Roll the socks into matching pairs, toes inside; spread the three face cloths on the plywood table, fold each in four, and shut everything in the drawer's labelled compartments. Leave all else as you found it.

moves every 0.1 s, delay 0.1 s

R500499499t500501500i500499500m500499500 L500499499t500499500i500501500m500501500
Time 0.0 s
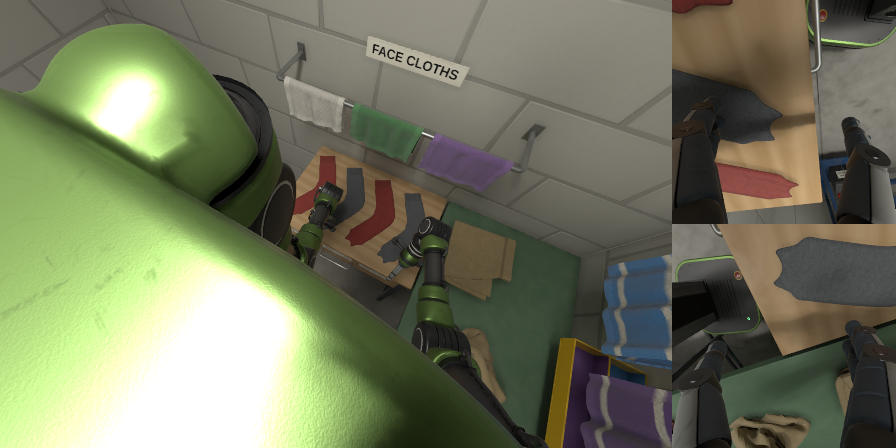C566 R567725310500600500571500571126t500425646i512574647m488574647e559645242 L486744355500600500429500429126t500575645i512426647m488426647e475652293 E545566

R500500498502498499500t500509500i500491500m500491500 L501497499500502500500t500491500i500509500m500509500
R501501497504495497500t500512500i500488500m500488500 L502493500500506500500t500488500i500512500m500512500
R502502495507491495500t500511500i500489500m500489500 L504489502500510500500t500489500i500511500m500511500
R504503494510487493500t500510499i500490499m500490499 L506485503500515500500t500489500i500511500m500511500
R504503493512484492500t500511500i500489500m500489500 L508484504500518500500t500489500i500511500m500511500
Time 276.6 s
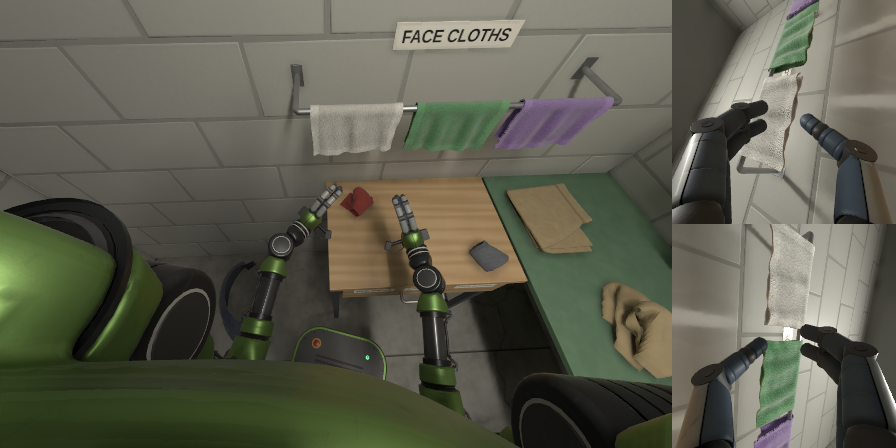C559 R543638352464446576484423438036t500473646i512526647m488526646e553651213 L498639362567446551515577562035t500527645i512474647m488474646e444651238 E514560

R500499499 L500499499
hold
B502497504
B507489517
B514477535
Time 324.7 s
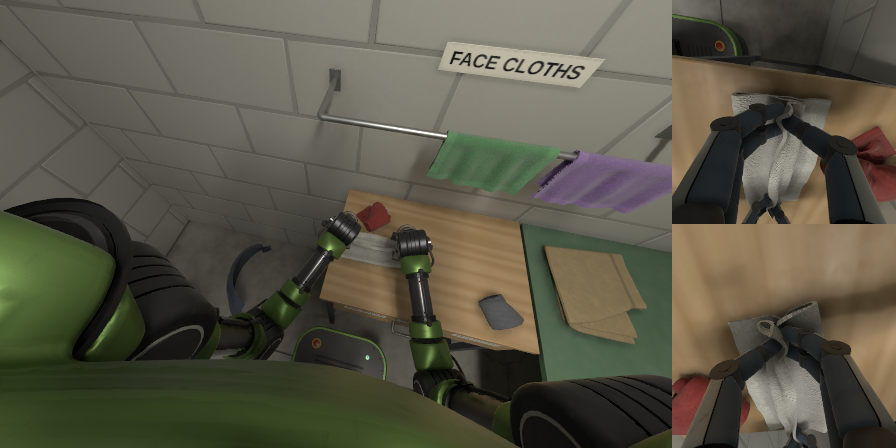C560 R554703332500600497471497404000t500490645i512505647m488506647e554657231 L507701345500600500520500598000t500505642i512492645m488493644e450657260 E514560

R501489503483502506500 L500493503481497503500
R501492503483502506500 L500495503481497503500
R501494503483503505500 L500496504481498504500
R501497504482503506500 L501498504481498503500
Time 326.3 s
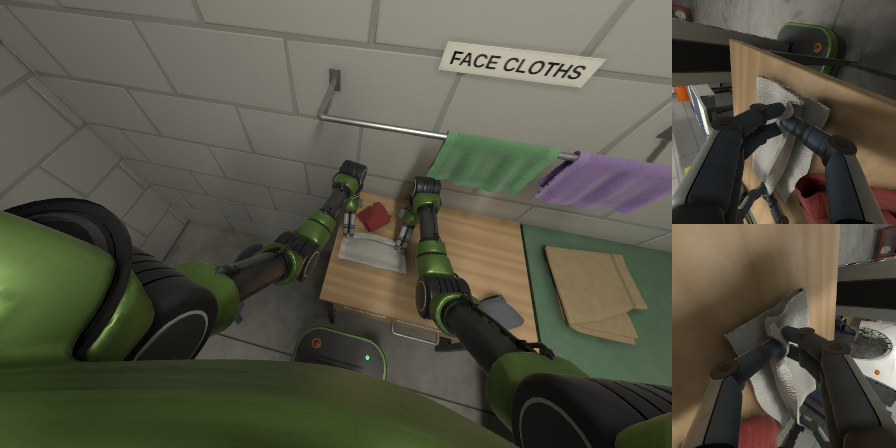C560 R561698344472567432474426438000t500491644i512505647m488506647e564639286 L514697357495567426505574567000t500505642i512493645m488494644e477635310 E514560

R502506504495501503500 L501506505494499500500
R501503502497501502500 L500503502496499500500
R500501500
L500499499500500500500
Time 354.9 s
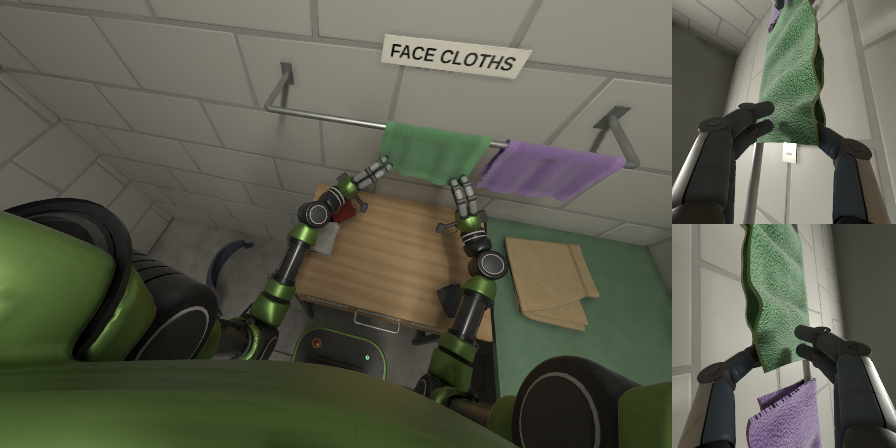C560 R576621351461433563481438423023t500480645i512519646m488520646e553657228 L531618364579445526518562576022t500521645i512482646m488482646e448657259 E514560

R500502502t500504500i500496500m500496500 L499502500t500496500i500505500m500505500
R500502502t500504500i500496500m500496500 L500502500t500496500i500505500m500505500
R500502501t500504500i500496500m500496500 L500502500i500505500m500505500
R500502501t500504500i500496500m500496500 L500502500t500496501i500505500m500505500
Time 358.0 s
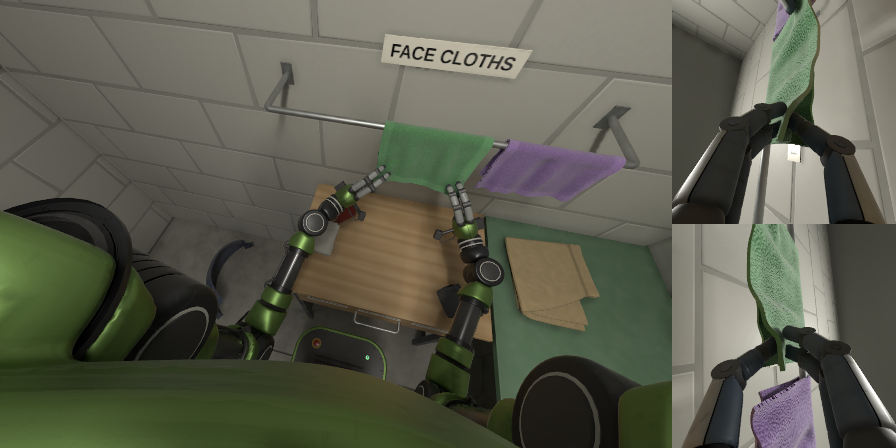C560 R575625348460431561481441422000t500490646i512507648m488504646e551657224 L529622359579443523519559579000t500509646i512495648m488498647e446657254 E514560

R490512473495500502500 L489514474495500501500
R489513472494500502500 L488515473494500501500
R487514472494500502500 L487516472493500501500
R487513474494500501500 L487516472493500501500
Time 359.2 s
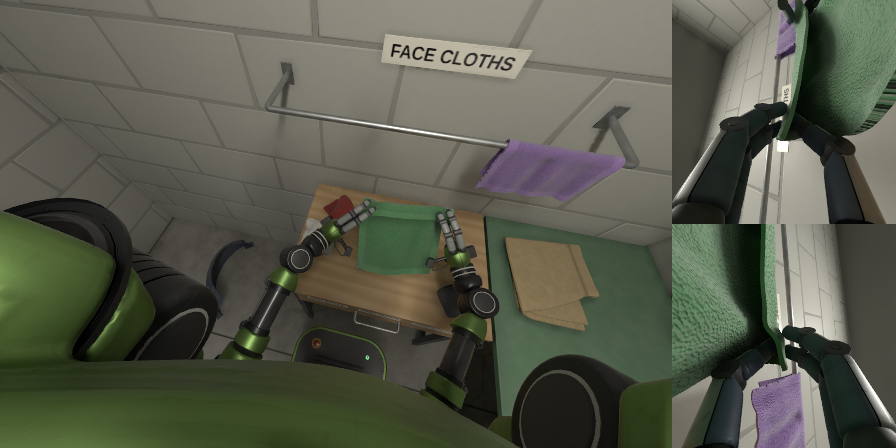C560 R569633332463438569482432429000t500490646i512507648m488504646e540653209 L520634340580451535516573566000t500509646i512495648m488498647e435652231 E514560

hold
hold
hold
hold
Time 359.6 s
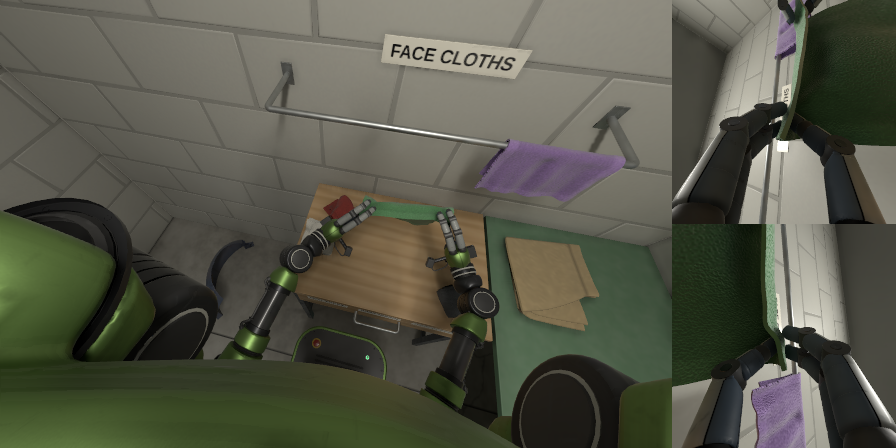C560 R569633332463438569482432429000t500490646i512507648m488504646e540653209 L520634340580451535516573566000t500509646i512495648m488498647e435652231 E514560

hold
hold
hold
hold
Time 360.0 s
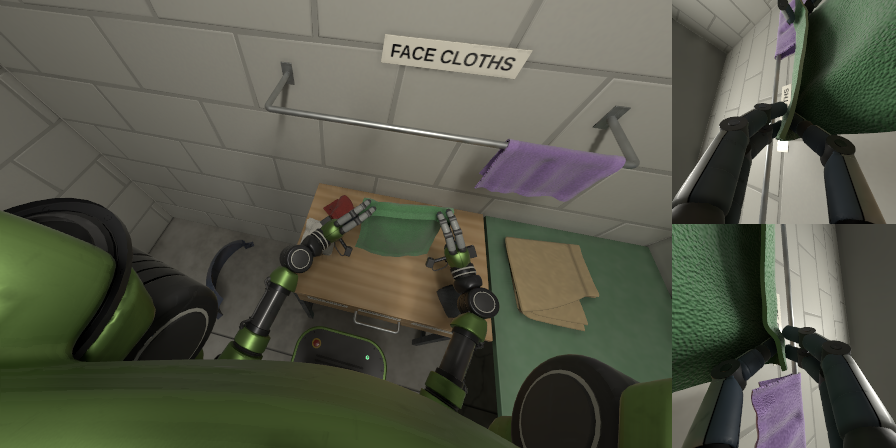C560 R569633332463438569482432429000t500490646i512507648m488504646e540653209 L520634340580451535516573566000t500509646i512495648m488498647e435652231 E514560

hold
hold
hold
hold
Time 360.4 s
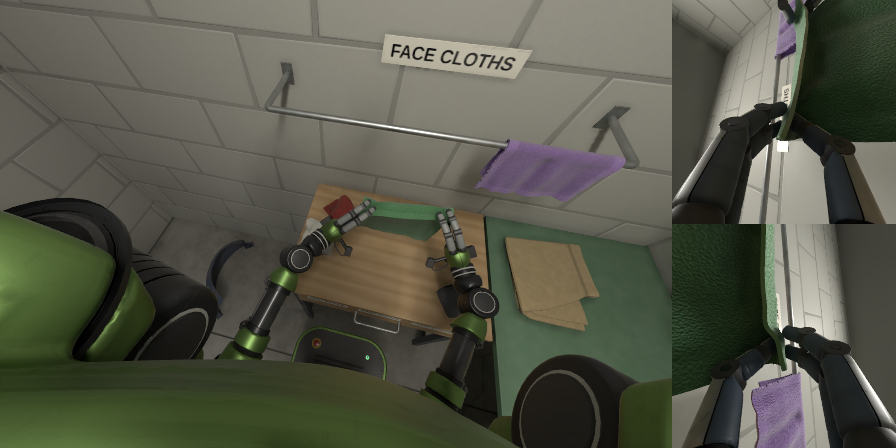C560 R569633332463438568482432429000t500490646i512507648m488504646e540653209 L520634340580451535516573566000t500509646i512495648m488498647e435652231 E514560

hold
hold
hold
hold
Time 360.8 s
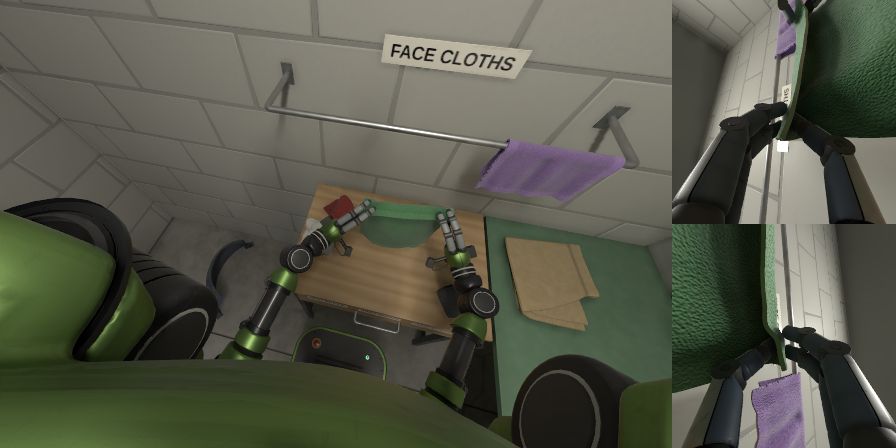C560 R569633332463438568482432429000t500490646i512507648m488504646e540653209 L520634340580451535516573566000t500509646i512495648m488498647e435652231 E514560

hold
hold
hold
hold
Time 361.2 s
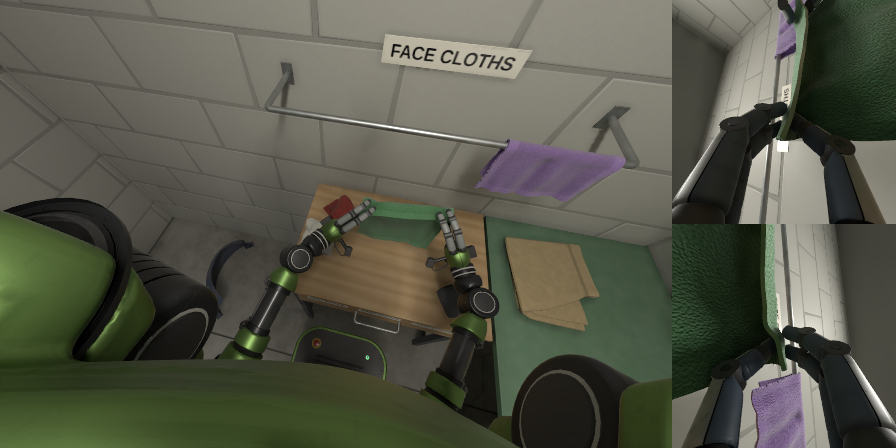C560 R569633332463438569482432429000t500490646i512507648m488504646e540653209 L520634340580451535516573566000t500509646i512495648m488498647e435652231 E514560

hold
hold
hold
hold
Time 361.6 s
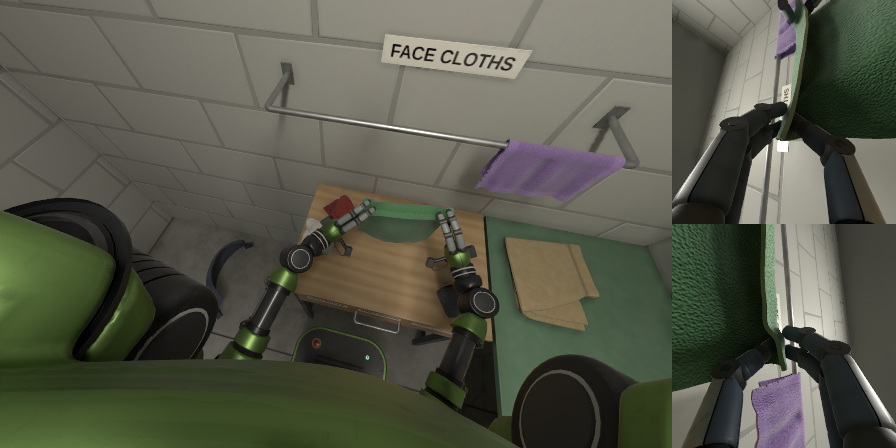C560 R569633332463438569482432429000t500490646i512507648m488504646e540653209 L520634340580451535516573566000t500509646i512495648m488498647e435652231 E514560

hold
hold
hold
hold
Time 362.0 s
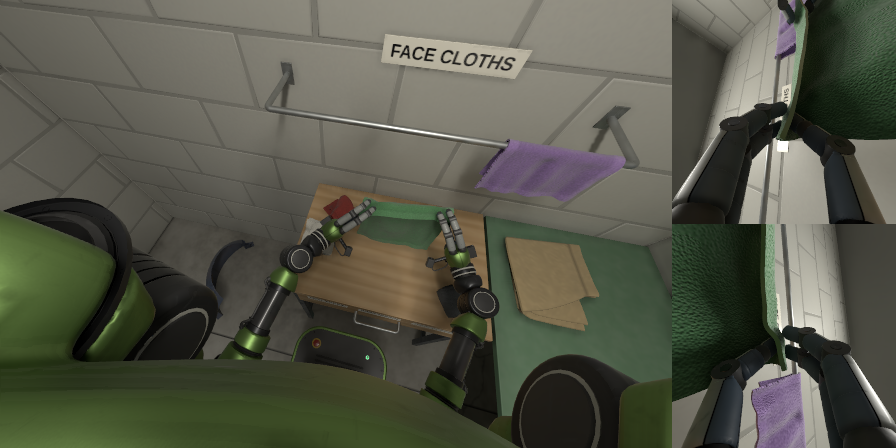C560 R569633332463438569482432429000t500490646i512507648m488504646e540653209 L520634340580451535516573566000t500509646i512495648m488498647e435652231 E514560

hold
hold
hold
hold
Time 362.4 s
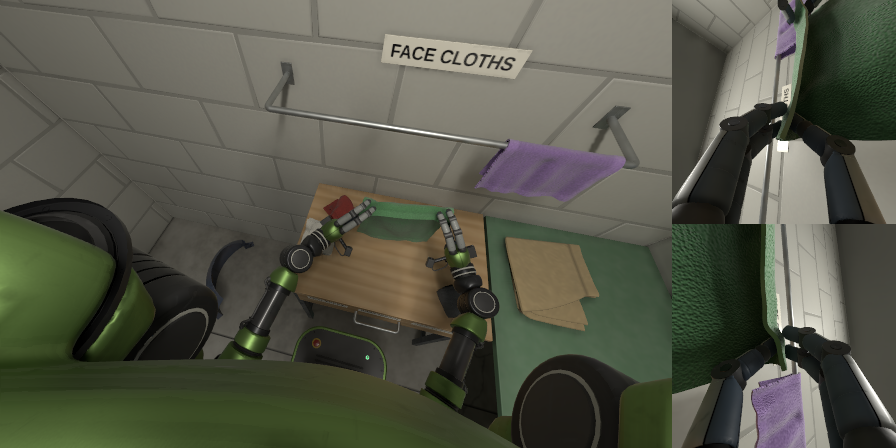C560 R569633332463438569482432429000t500490646i512507648m488504646e540653209 L520634340580451535516573566000t500509646i512495648m488498647e435652231 E514560

hold
hold
hold
hold
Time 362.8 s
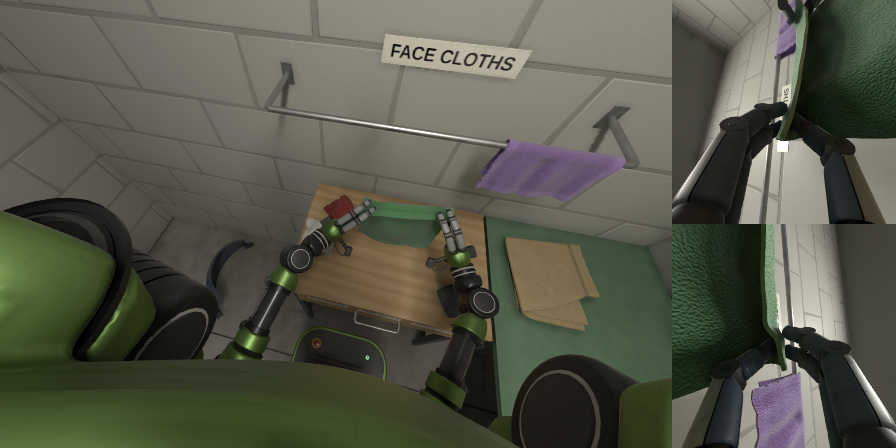C560 R569633332463438569482432429000t500490646i512507648m488504646e540653209 L520634340580451535516573566000t500509646i512495648m488498647e435652231 E514560

hold
hold
hold
hold
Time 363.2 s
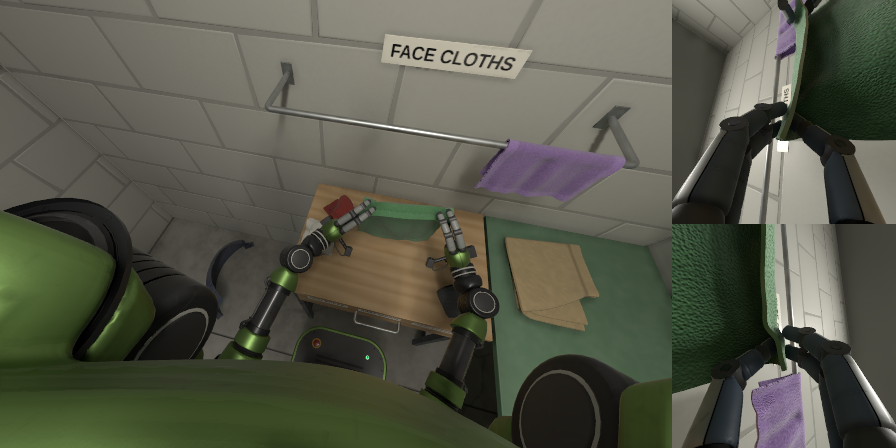C560 R569633332463438569482432429000t500490646i512507648m488504646e540653209 L520634340580451535516573566000t500509646i512495648m488498647e435652231 E514560

hold
hold
hold
hold
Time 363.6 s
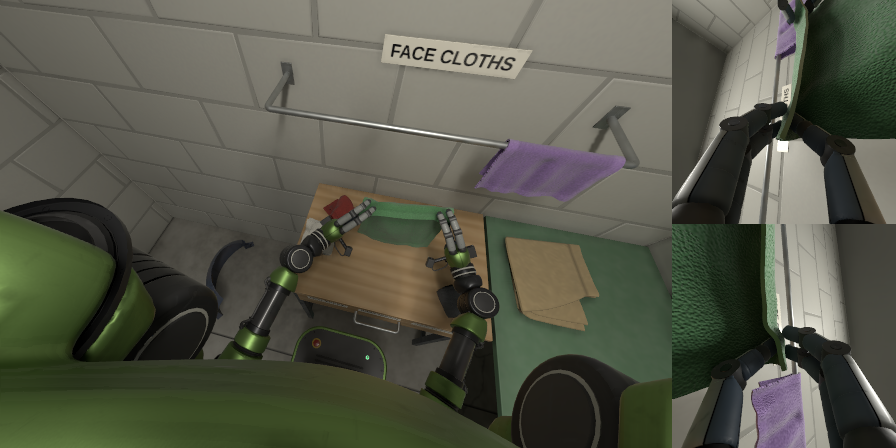C560 R569633332463438569482432429000t500490646i512507648m488504646e540653209 L520634340580451535516573566000t500509646i512495648m488498647e435652231 E514560

hold
hold
hold
hold
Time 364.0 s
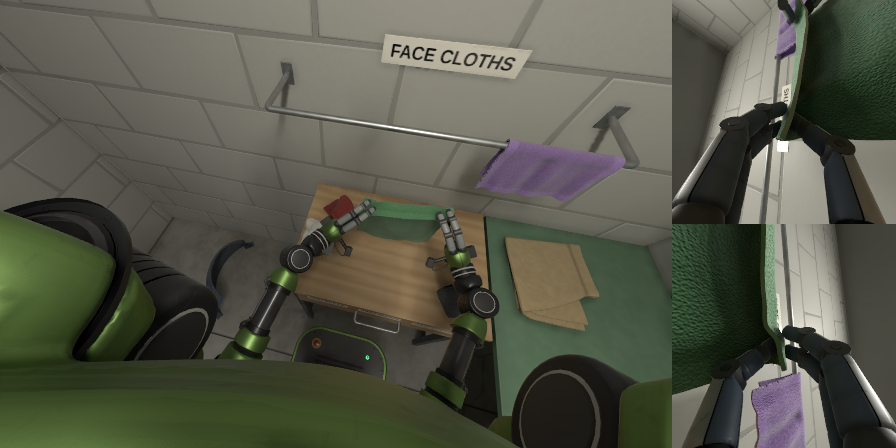C560 R569633332463438569482432429000t500490646i512507648m488504646e540653209 L520634340580451535516573566000t500509646i512495648m488498647e435652231 E514560

hold
hold
hold
hold
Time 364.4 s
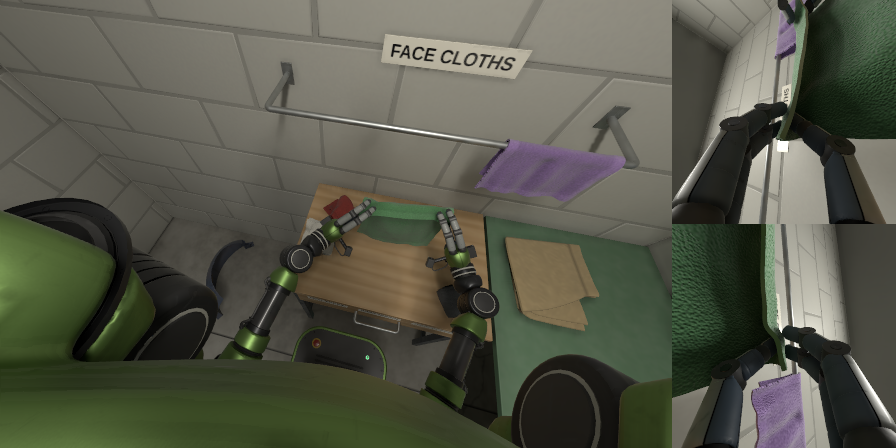C560 R569633332463438569482432429000t500490646i512507648m488504646e540653209 L520634340580451535516573566000t500509646i512495648m488498647e435652231 E514560

hold
hold
hold
hold
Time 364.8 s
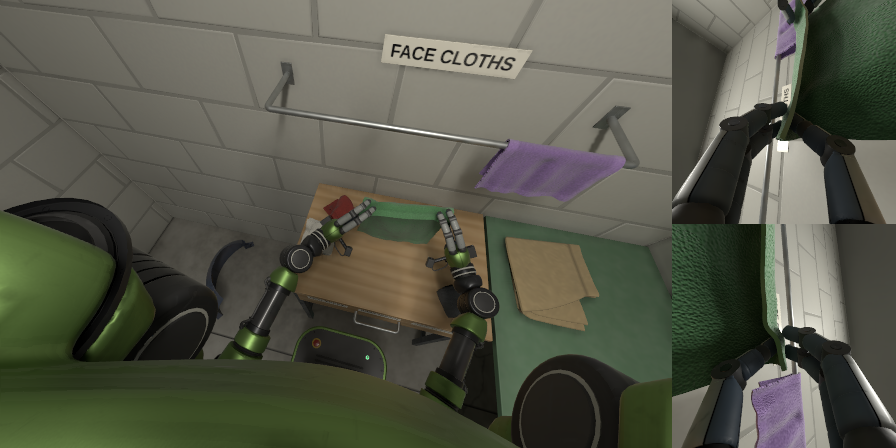C560 R569633332463438569482432429000t500490646i512507648m488504646e540653209 L520634340580451535516573566000t500509646i512495648m488498647e435652231 E514560

hold
hold
hold
hold
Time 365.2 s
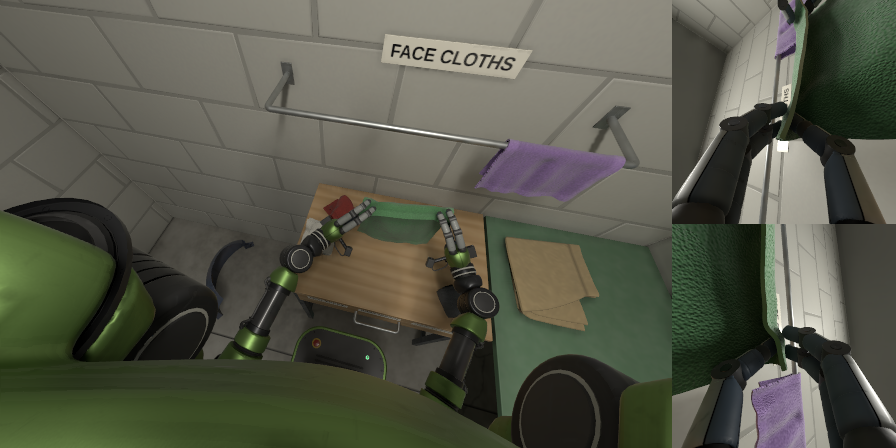C560 R569633332463438569482432429000t500490646i512507648m488504646e540653209 L520634340580451535516573566000t500509646i512495648m488498647e435652231 E514560

hold
hold
hold
hold
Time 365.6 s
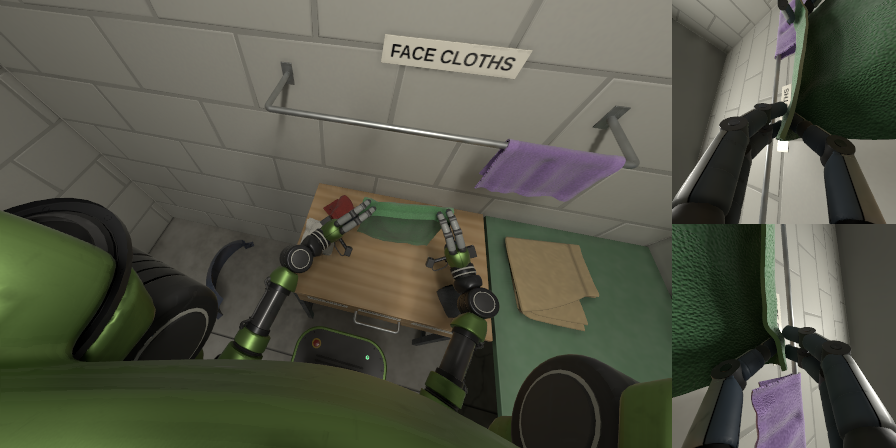C560 R569633332463438569482432429000t500490646i512507648m488504646e540653209 L520634340580451535516573566000t500509646i512495648m488498647e435652231 E514560

hold
hold
hold
hold
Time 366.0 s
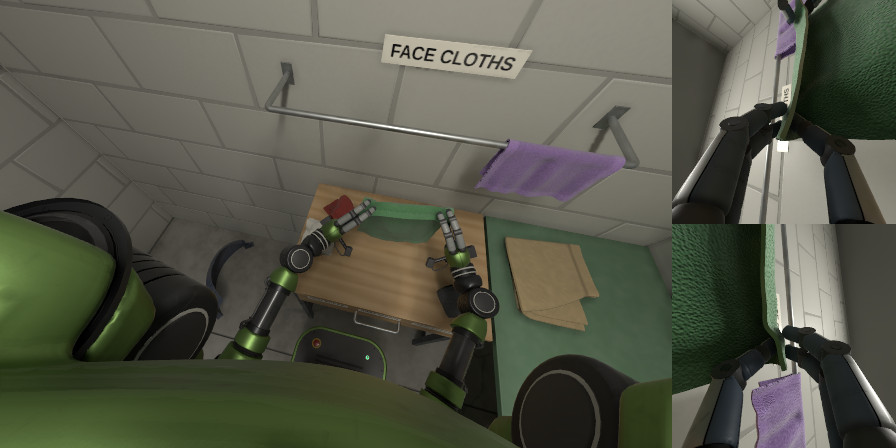C560 R569633332463438569482432429000t500490646i512507648m488504646e540653209 L520634340580451535516573566000t500509646i512495648m488498647e435652231 E514560

hold
hold
hold
R496501502499501501500 L497500504
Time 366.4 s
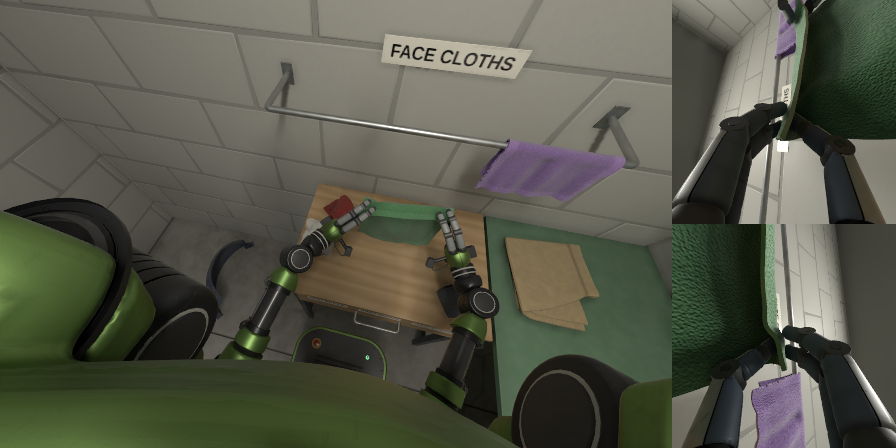C560 R569633332463438568482432429000t500490646i512507648m488504646e540653209 L520634340580451535516573566000t500509646i512495648m488498647e435652231 E514560

R491502505498501502500 L493501509500500499500
R485504508497502503500 L489502516500499499500
R482505510496503504500 L487503520499499498500
R481507511496504505500 L486504521
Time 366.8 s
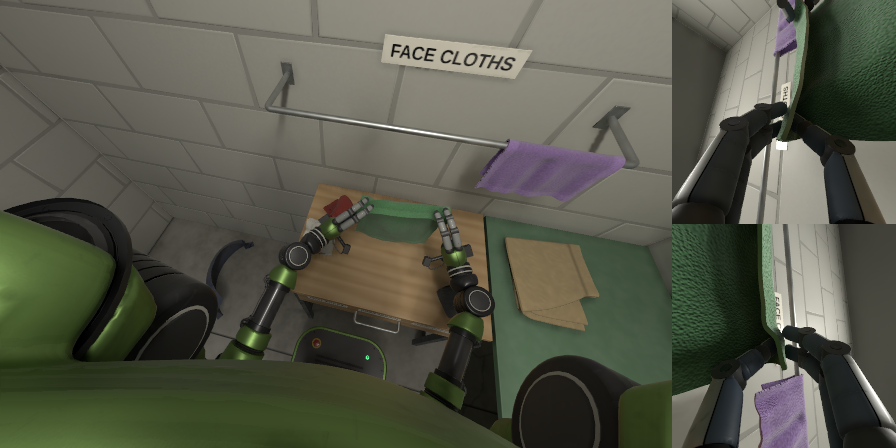C560 R567634333464438570483431430000t500490646i512507648m488504646e541653207 L518635342580451535516573566000t500509646i512495648m488498647e437653232 E514560

R482508510495504505500 L486505519498498499500
R484508510491503505500 L487505515494498500500
R485508509486502505500 L488506511488498501500
R487507507483501506500 L489506509483498503500
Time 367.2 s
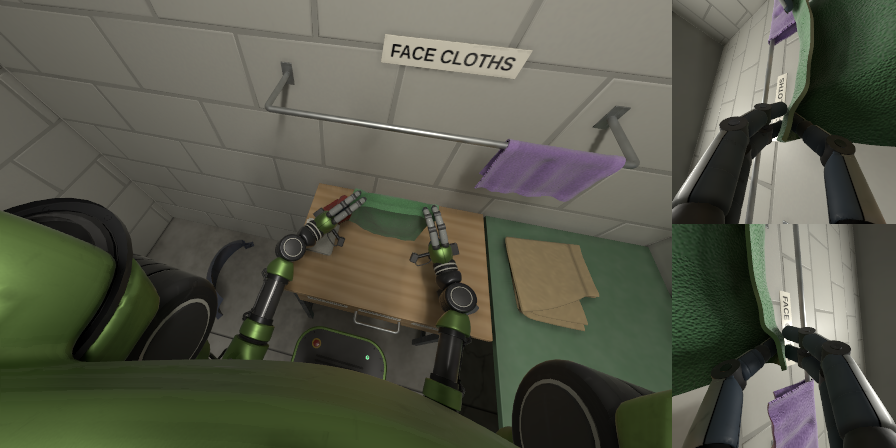C560 R561636337470440574484427434000t500490646i512507648m488504646e544652203 L514636348579450537516574565000t500509646i512495648m488498647e440654235 E514560

R488507506481502506500 L489507507480497504500
R490508506479502506500 L490508507479497504500
R492508506478502506500 L491510506478497504500
R495509506478502506500 L493511506478498505500
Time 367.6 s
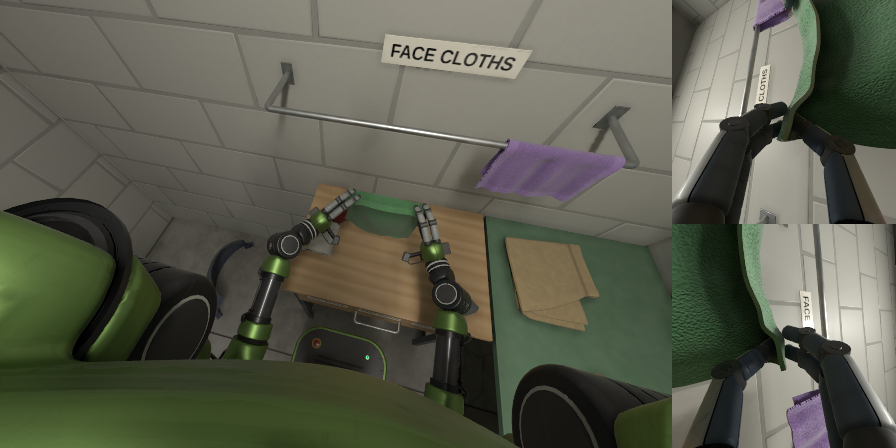C560 R556639340475456586489413452000t500490646i512507648m488504646e547651200 L510639352579463548512587548000t500509646i512495648m488498647e441654234 E514560

R497510506478502506500 L495511506478498505500
R498511507478502505500 L496511507478498505500
R499511508478501505500 L497511508478497505500
R500512508478501505500 L498513509478497505500
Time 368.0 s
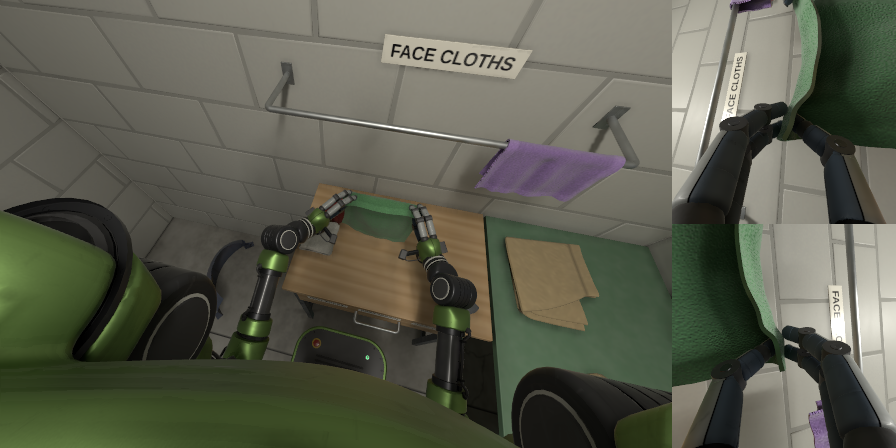C560 R555643342479475594494404473000t500490646i512506648m488504646e549652202 L508643354579478557507596527000t500509646i512495647m488498647e442654236 E514560

R500513508478500506500 L499513508478498505500
R500514505479500505500 L500515506479498506500
R500516502480500505500 L500516502480498506500
R498518497481500504500 L499519496482498505500
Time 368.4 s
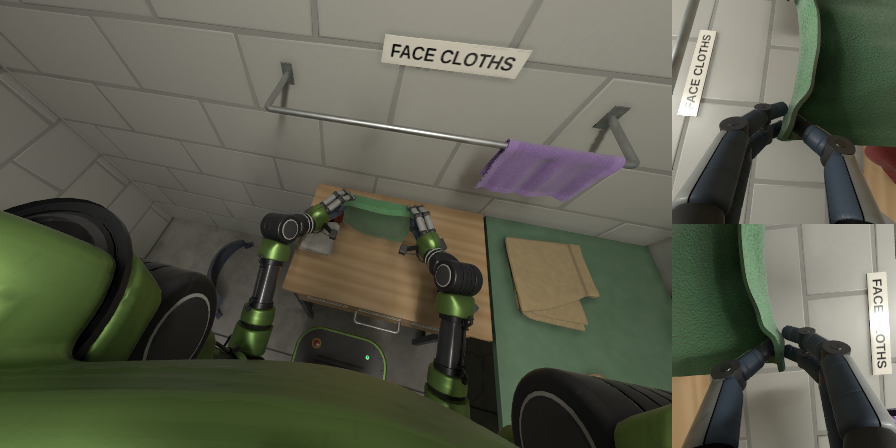C560 R555648346480501598500400501000t500490646i512506648m488504646e551655210 L508648357578500562500600499000t500509646i512495647m488498647e444656243 E514560

R497520492483500504500 L498520491483498505500
R496522486484500504500 L496523486484498504500
R496524482485500504500i500476487 L496524482485498504500
R495525480486500503500 L495525480487498504500
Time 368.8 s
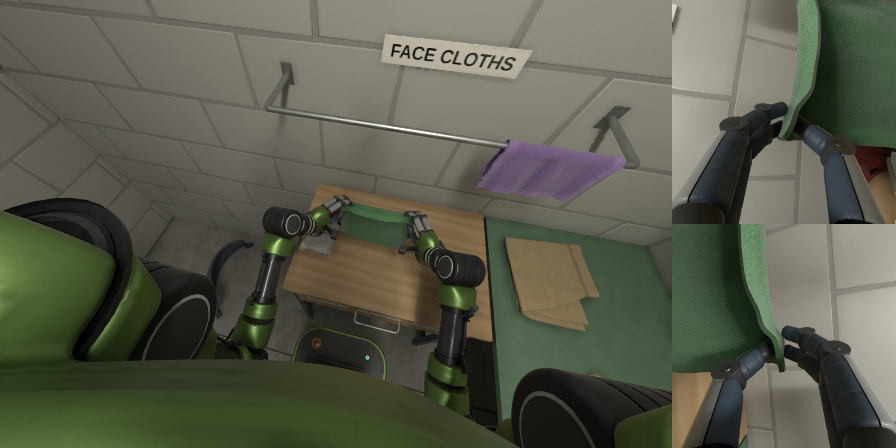C560 R554655343480520596505402521000t500490646i512506647m488504646e552655213 L507656355576517562495598479000t500509646i512496647m488498647e444656245 E514560

R495526480488499503500 L496526479489499504500
R495527479490499502500 L495526478491499503500
R495528477492499502500 L495527477492499502500
R494528475493500502500 L494528475493499502500
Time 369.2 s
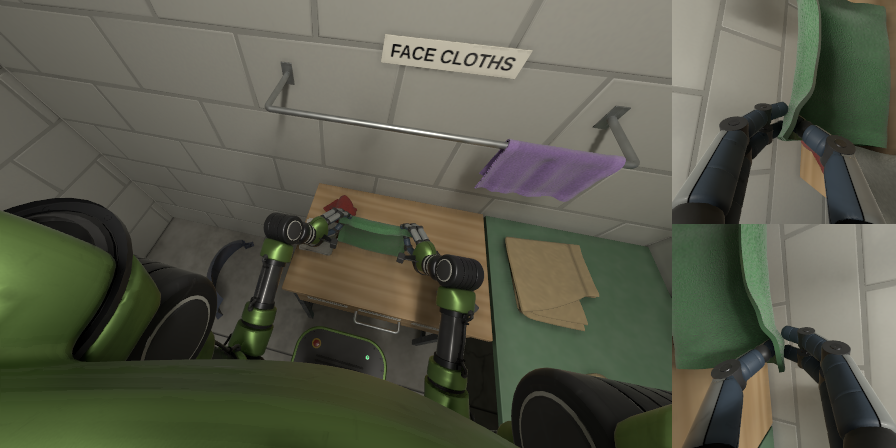C560 R553665337479533592509407535000t500490646i512506647m488503646e551655211 L506665349574529561491593466000t500509646i512496647m488498647e443656241 E514560

R493528474494500502500 L494528474493499502500
R493528473494499502500 L493528473493499503500
R493528473493499502500 L493529473493499503500
R494528473493499502500 L493528473493499502500
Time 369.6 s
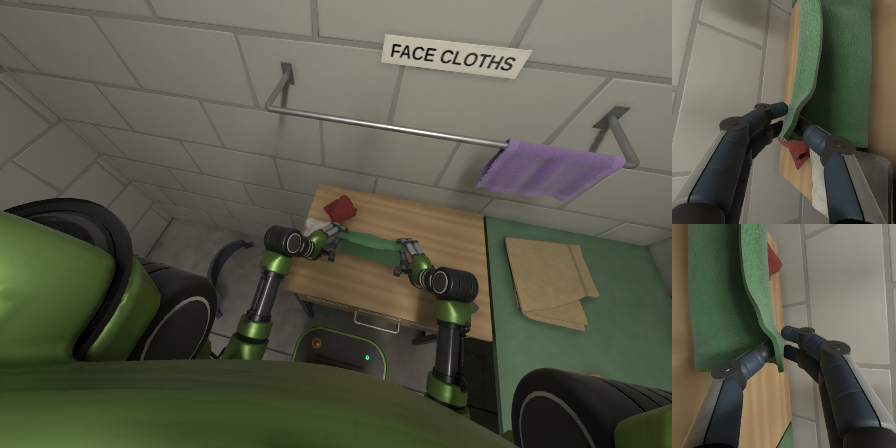C560 R551674329478539589510410542000t500490646i512506647m488503646e550653204 L504674341572536559490590458000t500509646i512496647m488498647e441654234 E514560

R494527473493500502500 L494528473493499502500
R494527473493500502500 L494527473493499502500
R493527474493500502500 L494527474493499503500
R493527474492499502500 L493527474493499503500
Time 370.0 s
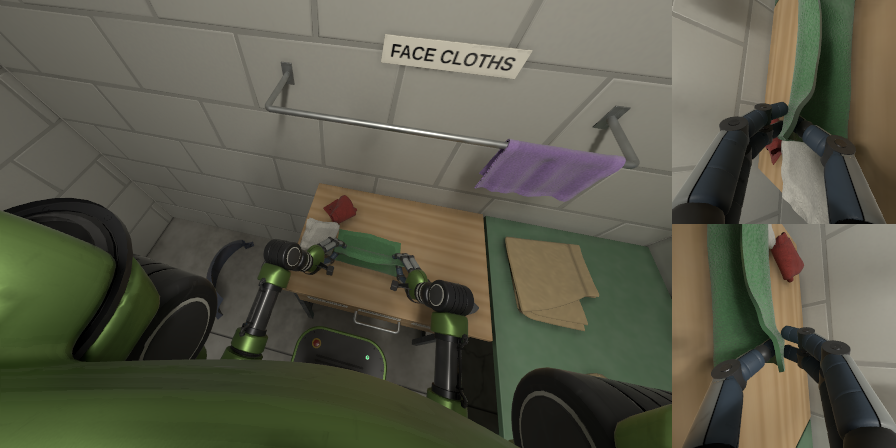C560 R549683321476545586512413549000t500490646i512506647m488503646e549650197 L502683333571541557488587451000t500509646i512496647m488498647e438651227 E514560

R493527474492500502500 L493527474493499503500
R494525475492500502500 L494526475492499502500
R494524475492500502500 L494524475492500502500
R495521477493500502500 L494521477493500502500
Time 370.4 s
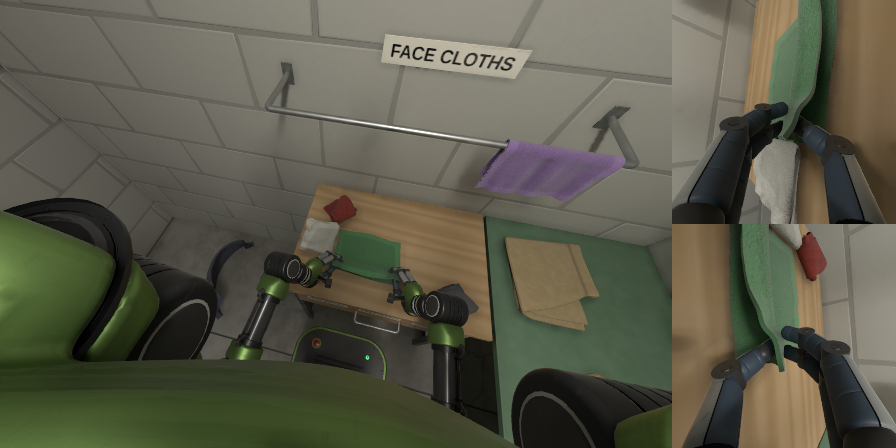C560 R546693311475553581514419557000t500490646i512506647m488503646e548648192 L499693323569549554486581443000t500509646i512496647m488498647e435649222 E514560

R495518478494500501500 L494518478494500502500
R495516480495500501500 L495516480495500502500
R495513481496500501500 L496513481496500501500
R496511483496500501500 L496511483496500501500
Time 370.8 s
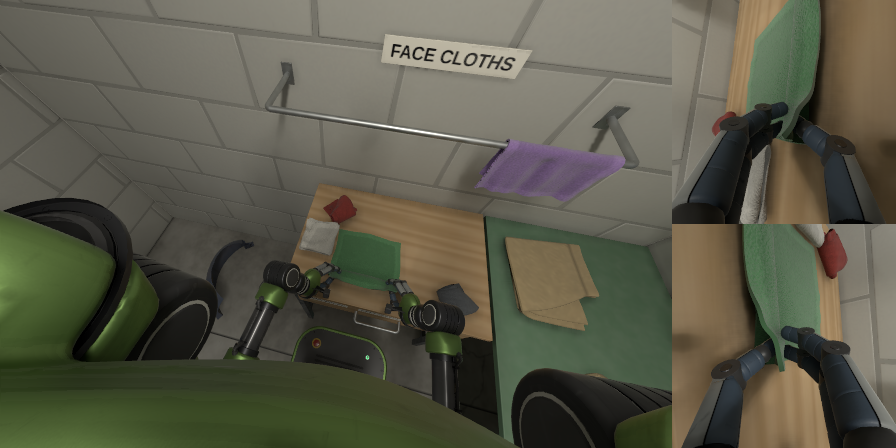C560 R545700304474558577515424563000t500490646i512505647m488503646e548646188 L497700316567554550485577438000t500509646i512496647m488498647e434647218 E514560

R496508485 L496508486
R497506489497500501500 L497506489497500501500
R498504492 L498504492
R499502496 L499502495
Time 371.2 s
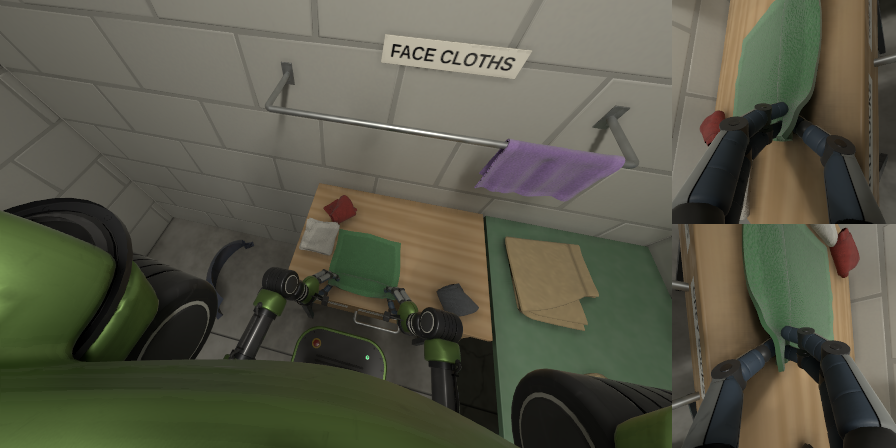C560 R543703299473561575516426565000t500490646i512505647m488503646e547644185 L496703311567557548484574435000t500509646i512496647m488498647e432646216 E514560

hold
hold
R500500500
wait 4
R500500501 L501501501
hold
hold
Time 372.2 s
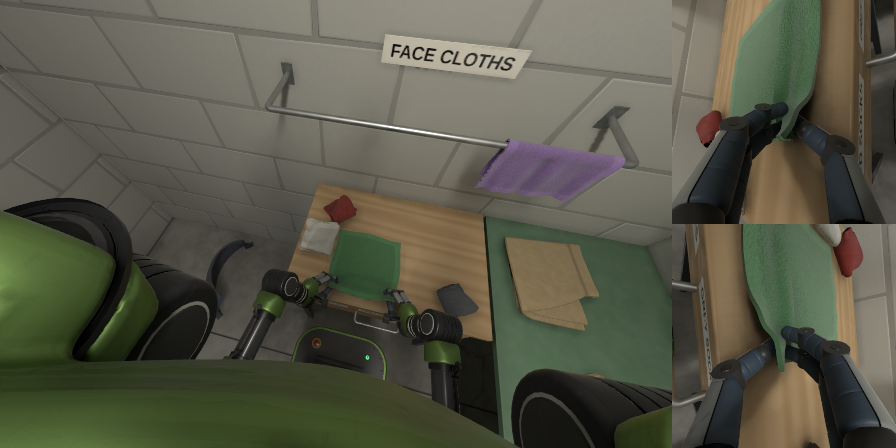C560 R543704298473561574517427566000t500490646i512505647m488503646e547644184 L496704310567557547484573434000t500509646i512496647m488498647e432645215 E514560

hold
R500500498 L499500499
R500501496 L498499496499499501500
R499501494499500500500 L497499494499498501500
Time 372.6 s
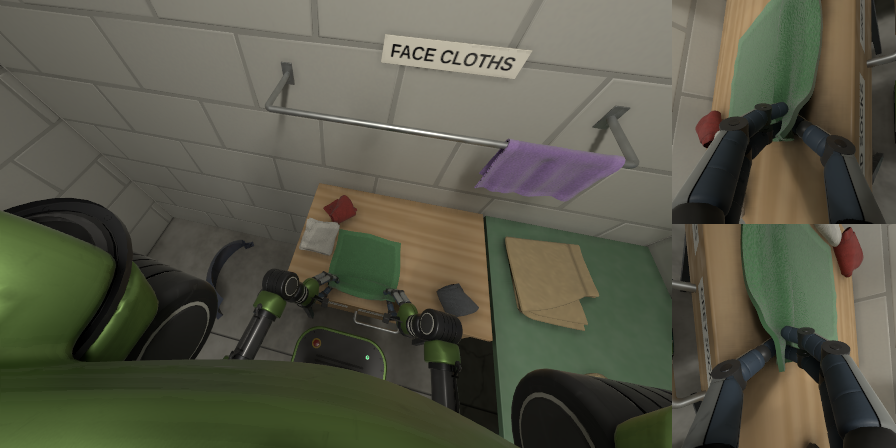C560 R543704298473561574517427566000t500490646i512505647m488503646e547644184 L496704310567557547484573434000t500509646i512496647m488498647e432645215 E514560

R499500492 L497499492499498502500
R499500492 L497499491
R499500492499500500500 L497499491499498502500
R499501493 L498500493
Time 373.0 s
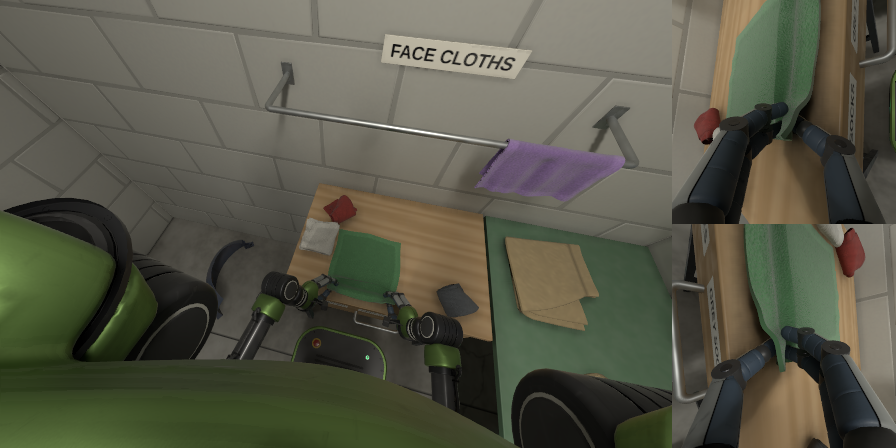C560 R543704295473562574517427567000t500490646i512505647m488503646e547643182 L495704307565559548484572433000t500509646i512496647m488498647e430644214 E514560

R499501495 L499500495
L499500497
R500500499
hold
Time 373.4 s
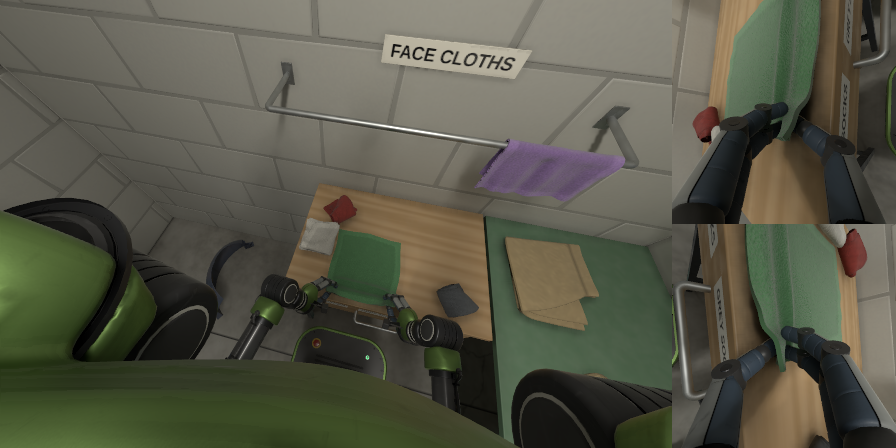C560 R542704294473562573517428567000t500490646i512505647m488503646e547642181 L494704305564560549484572432000t500509646i512496647m488498647e428643213 E514560

hold
R500499501t500528484m500482490 L500499501t500471482m500521488
R500499502t500520489i500485492m500489494 L501499502t500479488i500515492m500513492
R501498503t500504496i500500497m500503499 L501498504t500495495i500500497m500497497
R501498504t500493499i500510499m500513500 L501498504t500507499i500489499m500486500
R501497504t500491500i500512500m500514501 L501498503t500510500i500487500m500484501
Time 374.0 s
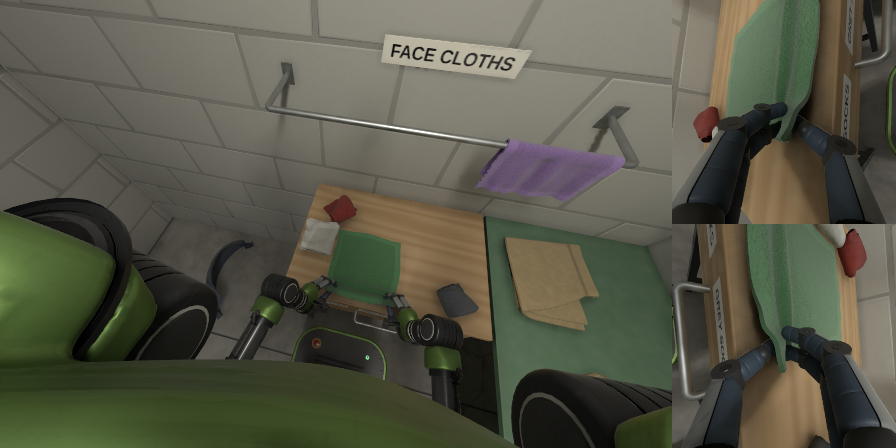C560 R543704294473562573517428567000t500490645i512507646m488505645e547642181 L495704306564560549484572432000t500509645i512494646m488497645e428643213 E514560

Rt500490501i500512500m500513501 L500498502500499501500t500511501i500487501m500484502
R502498501498502498500t500495501i500506501m500506501 L499498502500497504500t500505501i500493501m500493501
R504498499497504496500i500502500m500501500 L496498501500494507500t500501500i500498500m500499500
R509498497497506494500i500499500m500499500 L492498501501491509500i500501500
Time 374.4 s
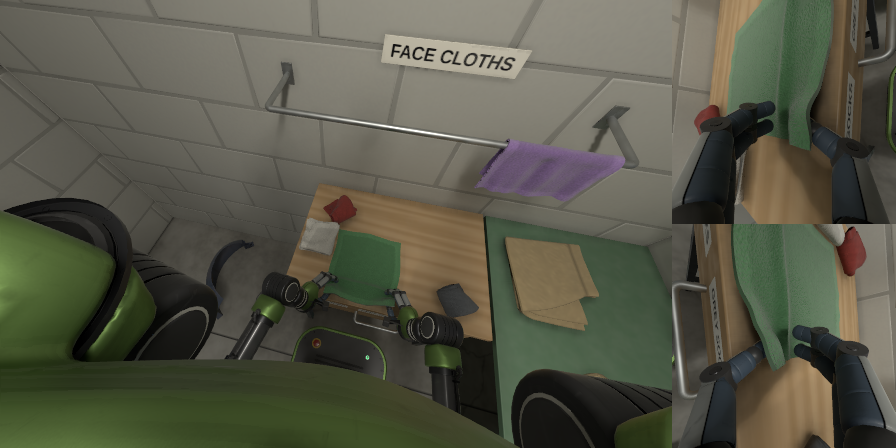C560 R543703295475563573517428568020t500481645i512518646m488518646e547642182 L494703307561562550483571432020t500519646i512482647m488481647e428643214 E514560

R513498495497507493500t500501500i500499500 L487498501501490510500
R515499494497507494500 L484498502501491509500
R516499494497506494500 L483499502500492508500
R515499494497505495500 L484499501500493507500
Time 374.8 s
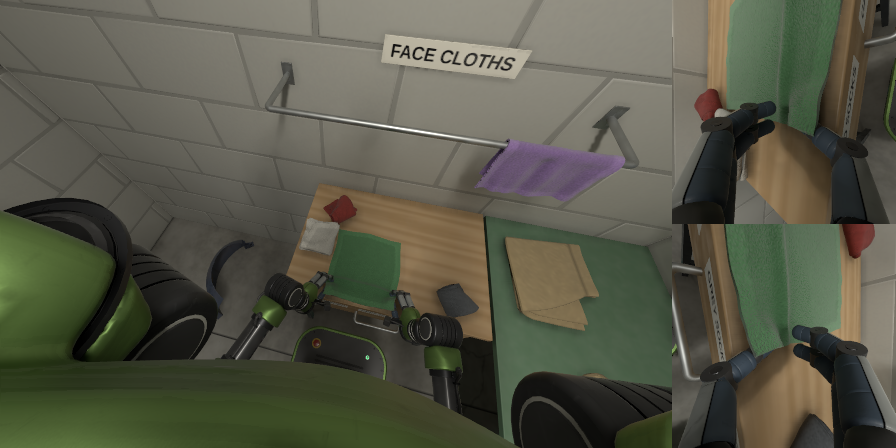C560 R547703293485567572517430569018t500482645i512517646m488517646e549642181 L490702307549567556483570431019t500519645i512483647m488483647e422643215 E514560

R512500495 L487499501500494506500
R507500496498502498500
R504500498
hold
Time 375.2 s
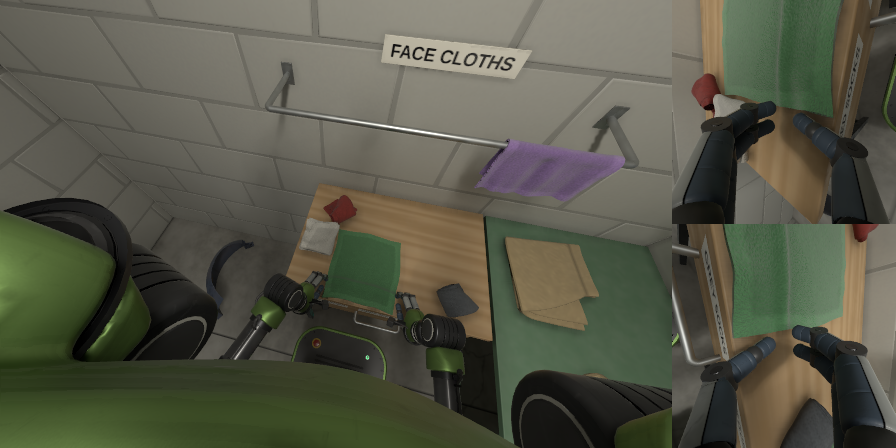C560 R551703292490570571516431570018t500482645i512517646m488517646e548641180 L486702308541570559483569430019t500519645i512483647m488483647e421642215 E514560

hold
hold
R500499500501497499500t500495500i500504500m500504500 L500499500502503501500t500504500i500496500m500496500
R499498501502493497500t500494500i500506500m500506500 L501499500503507502500t500505500i500494500m500494500
R499497501503488495500 L501497500505513503500t500505500
